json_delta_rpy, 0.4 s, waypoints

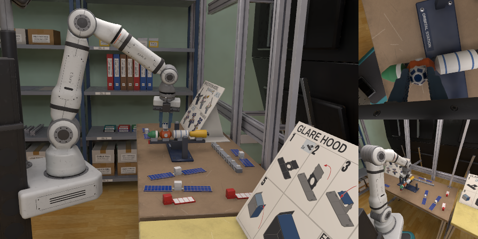R 458 -98 121, 8 21 -97, 81 -59 -6, 27. Base. Camera -297 -1170 429, 60 77 -21, 79 -61 2

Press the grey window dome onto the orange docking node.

{"arm": {"position": {"x": 0.6, "y": 1.0, "z": -5.6}, "grip": 0.00}}
